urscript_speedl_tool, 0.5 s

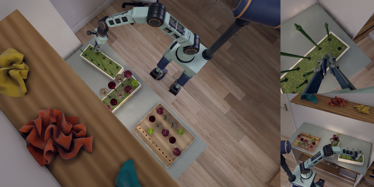R -351 1119 560, -46 87 -21, -41 0 91, 7. Base. Camera 1260, 0 98 18, 100 0 0

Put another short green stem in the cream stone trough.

speedl(in_tool([-0.008, 0.000, 0.014, 0.00, 0.00, 0.00]), a=5)
rq_move(255)
set_base([0.000, 0.000, 0.000])
